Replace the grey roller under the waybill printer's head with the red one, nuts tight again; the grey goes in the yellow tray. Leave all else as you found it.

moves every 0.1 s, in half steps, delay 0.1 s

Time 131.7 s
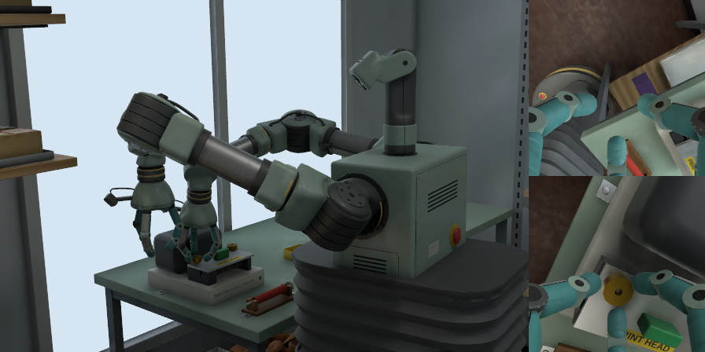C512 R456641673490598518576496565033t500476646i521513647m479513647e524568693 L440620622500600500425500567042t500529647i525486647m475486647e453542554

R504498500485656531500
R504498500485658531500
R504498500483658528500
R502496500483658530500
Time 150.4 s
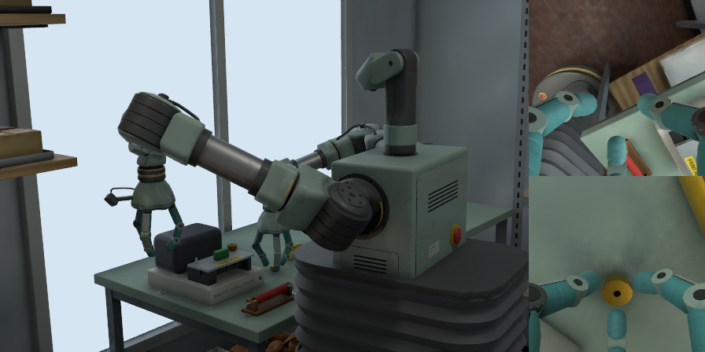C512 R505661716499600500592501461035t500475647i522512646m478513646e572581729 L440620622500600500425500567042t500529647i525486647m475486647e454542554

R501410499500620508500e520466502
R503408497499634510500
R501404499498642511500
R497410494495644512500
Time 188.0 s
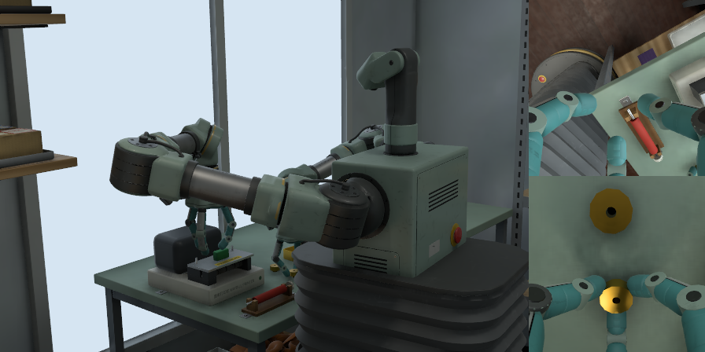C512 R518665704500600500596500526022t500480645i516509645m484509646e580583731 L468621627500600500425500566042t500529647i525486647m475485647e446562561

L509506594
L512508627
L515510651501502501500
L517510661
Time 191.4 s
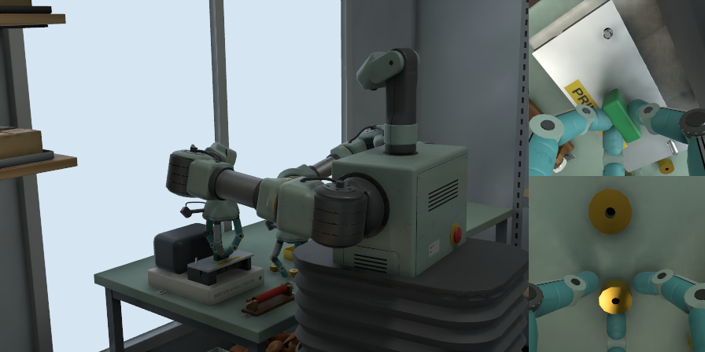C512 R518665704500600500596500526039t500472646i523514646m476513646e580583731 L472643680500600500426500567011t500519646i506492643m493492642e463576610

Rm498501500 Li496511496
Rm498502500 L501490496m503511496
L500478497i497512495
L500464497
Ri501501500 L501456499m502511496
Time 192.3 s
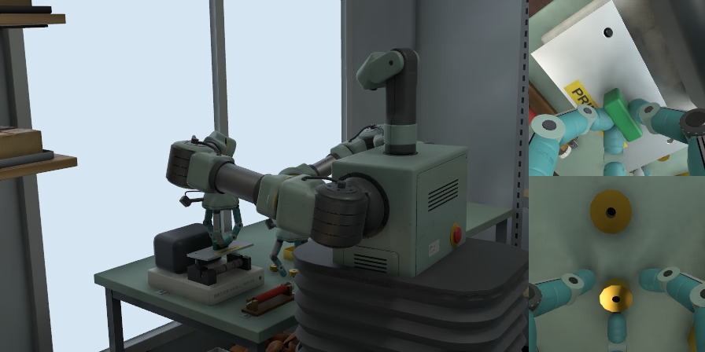C512 R518662704500600500597500526045t500471647i526516646m474516647e580581731 L472632680500600500426500567010t500519646i506493643m493493643e463568609

R497380494500538500500 L442442397
R488364489500552500500i499500500 L427462372
R466368475500560500500 L421476361
R436392458501566499500 L419482357
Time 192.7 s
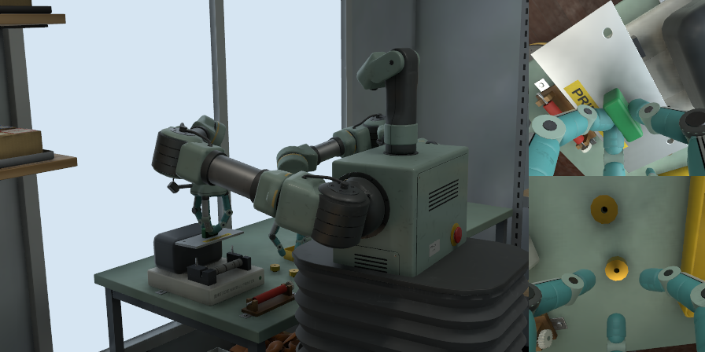C512 R518647704500600500600501510044t500471647i527515646m473515647e582574730 L465624668500600501426499567010t500519646i506493643m493493643e457563597

R406426442501566499500 L419484357
R383458429500564500500 L419484357i493509494
R373480423500560500500 L421486358
R368492419500556500500 L425486362
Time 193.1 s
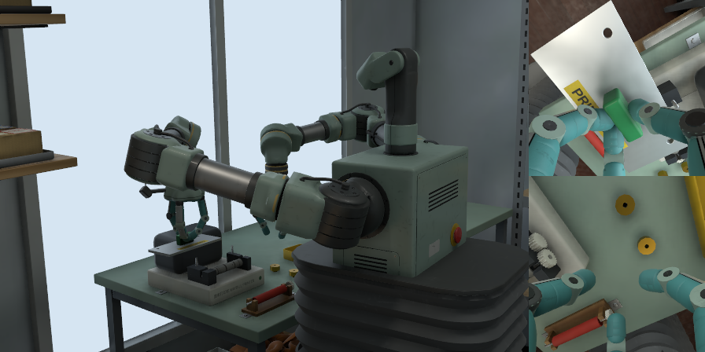C512 R503633695500600500596500470044t500471647i526515646m473515647e564568724 L450622643500600501426499567010t500519646i506493643m493493643e447561569

R373496420500552500500 L434486379
R379498423500550500500 L448488402
R401504437500544503500 L466490434
R430518455500536503500 L483492463
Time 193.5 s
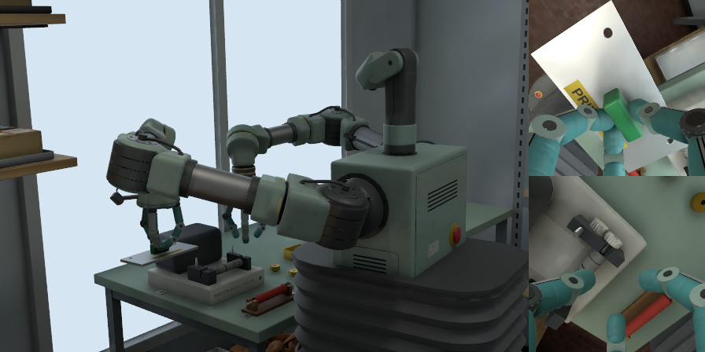C512 R483633683501600500583499444044t500471647i526515646m473515647e544569713 L440620624500600501426499567010t500519646i506493643m493493643e446561552

R461520475500526503500
R484516491
hold
hold
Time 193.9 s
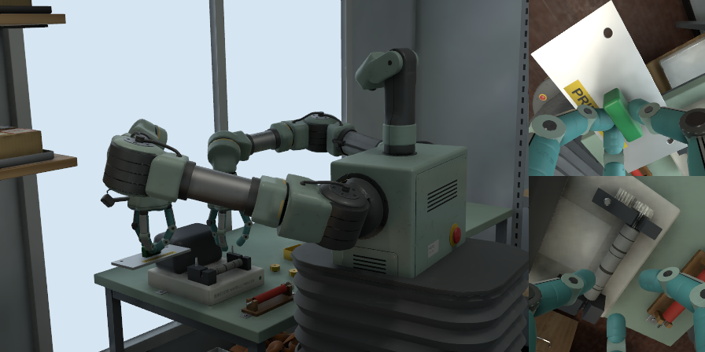C512 R476636678500600500575500433044t500471647i526515646m473515647e539572710 L438620621500600500426500567010t500519646i506493643m493493643e446560551

hold
hold
Li493510494m507509494
R503498500 L504496501
L504496504
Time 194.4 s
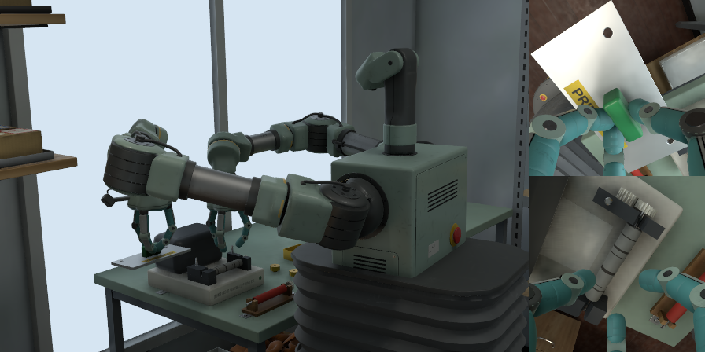C512 R475636678500600500574500433044t500471647i526515646m473515647e539572710 L438620621500600500426500567010t500519646i506493643m493493643e446560551

hold
hold
L504496501
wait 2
R501518499
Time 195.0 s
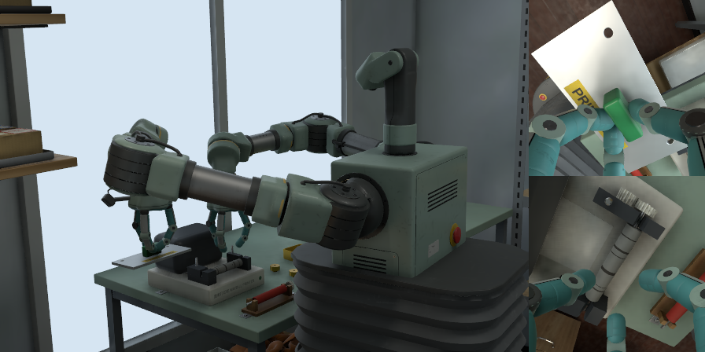C512 R475636678500600500574500433044t500471647i526515646m473515647e539572710 L439620621500600500426500567010t500519646i506493643m493493643e446560551

R500540497
R500560497
R500566497
R501562499500500500500
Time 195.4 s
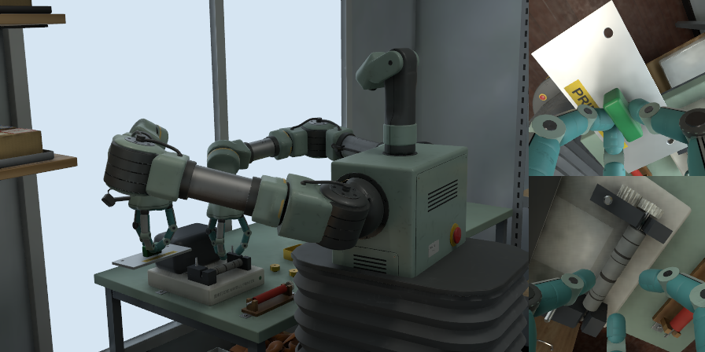C512 R475642678500600500574500433044t500471647i526515646m473515647e538575710 L439620621500600500426500567010t500519646i506493643m493493643e446560551

R504554498 Li494511493m507510494
R504536498
hold
R503506500 Li492508494m508508494
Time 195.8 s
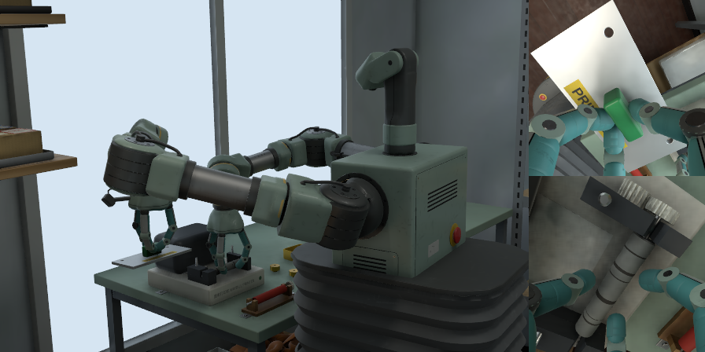C512 R475651678500600500574500433044t500471647i526515646m473515647e537581710 L439620622500600500426500567010t500520646i506493642m493493642e446560551

hold
hold
hold
Rt500504500i497498500m504499500
Rt500505500i492495500m509495500
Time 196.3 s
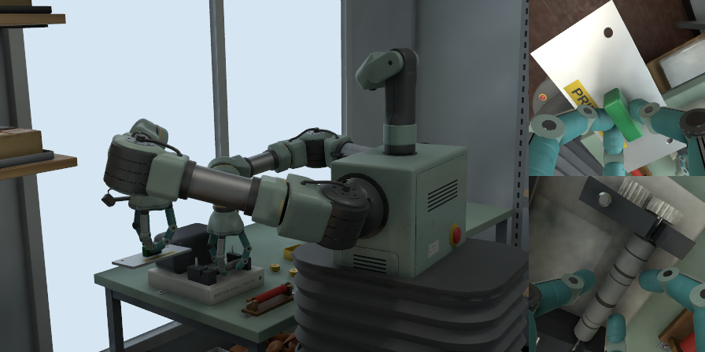C512 R475651678500600500574500433043t500471647i525515646m474514647e537582710 L439620621500600500426500567010t500519646i506493642m493493642e446560551

Rt500505500i496497500m506497500
Rt500505500i496497500m504497500
Rt500503500i499499500m501500500
Rt500504499i494497498m506497498
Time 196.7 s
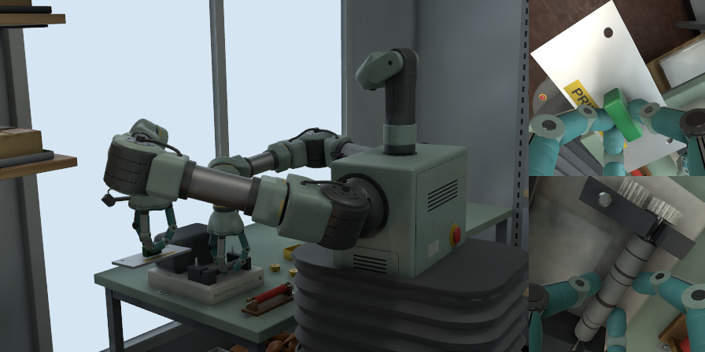C512 R475651678500600500574500433031t500477647i520512647m480511647e537582710 L439620621500600500426500567010t500519646i506493642m493493642e446560551

Rt500508496i488493495m512493495
Rt500513494i484491492m516490492
R503494500
R503478500t500513495i489492494m512491493
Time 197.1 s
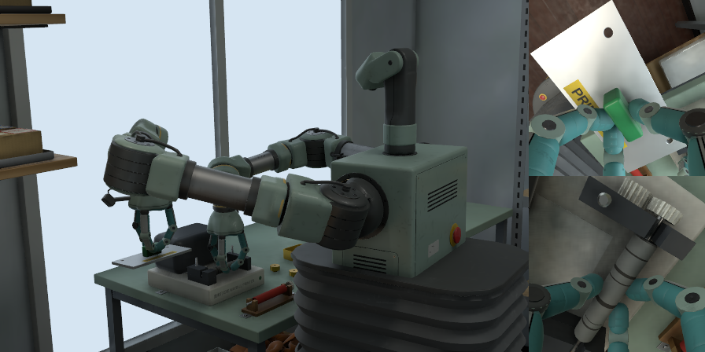C512 R475651678500600500574500433019t500478646i512509644m488509644e537582710 L439620621500600500426500567010t500519646i506493642m493493642e446560551

R503458500
R507440501500504500500
R513430504500510500500m508492495
R530422511500528500500
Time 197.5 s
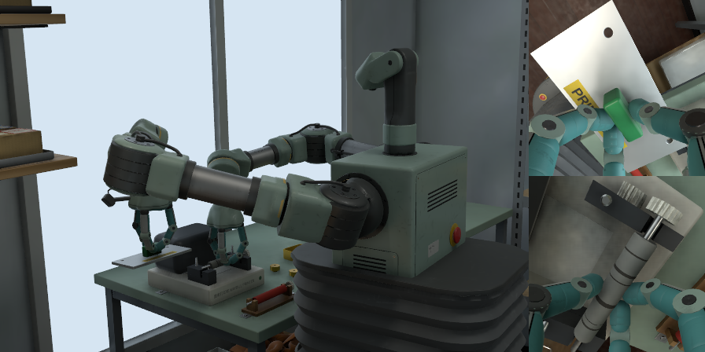C512 R475645678500600500574500433016t500478646i509509643m491509643e538579710 L439620621500600500426500567010t500519646i506493642m493493642e446560551

R551418524500548500500
R579428547500568500500
R601444570500580500500
R615468591500586500500t500512495i495493496m506493496
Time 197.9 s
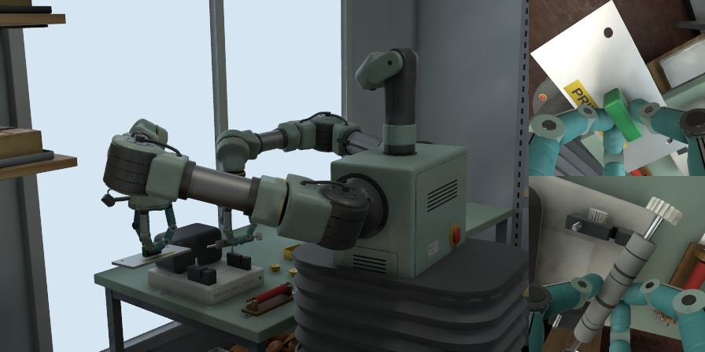C512 R485633684500600500549500413015t500478646i509509643m491509643e548571717 L438620621500600500426500567010t500519646i506493642m493493642e446560551

R620486603500586500500
R622498607499584499500m505493496
R621504607499584499500i495494497
R622504607499584499500
